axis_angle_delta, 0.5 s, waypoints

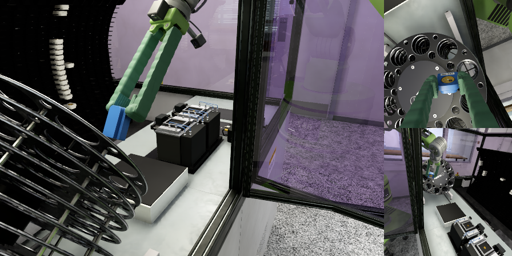R 629 180 369, -41 55 -73, -87 -48 12, 44. Camera 101 229 547, 87 -30 -40, -33 -95 -1

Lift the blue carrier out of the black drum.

position: 5.8 4.9 0.0; rotation: -0.04 0.42 -0.91 41.1; gripper: 2.0
